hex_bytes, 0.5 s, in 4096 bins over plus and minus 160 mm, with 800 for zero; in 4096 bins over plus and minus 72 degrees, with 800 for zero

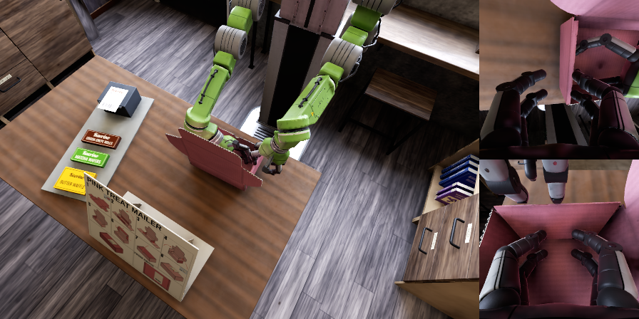R 46 850 403, 66 66 -35, -47 0 -88, 38, tips 18 -26 146, 18 27 146, -18 28 147, -18 -28 147. L 110 783 389, -18 98 9, -86 -21 47, 39, tips 18 27 147, 18 -28 147, -18 -28 147, -18 28 147. Base. Camera 880, 3 89 46, 100 -3 0

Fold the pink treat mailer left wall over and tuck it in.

800800800800800800AE67FD7DB80F8008108008008008008008008007F57DF807800800800AFE800800800800800800800800800800800800800800800
